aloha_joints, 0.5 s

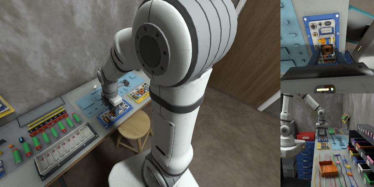R joints -16 3 132 7 46 79, 389 112 35, -4 7 -100, -92 -39 1, 47. Torso joints 349. Camera -3 120 557, 63 -26 -73, -38 -92 0
[-0.276, 0.061, 2.296, 0.114, 0.803, 1.372, 0.43, 0.349]

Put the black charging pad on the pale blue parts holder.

[-0.327, 0.068, 2.318, 0.004, 0.755, 1.500, 0.43, 0.349]
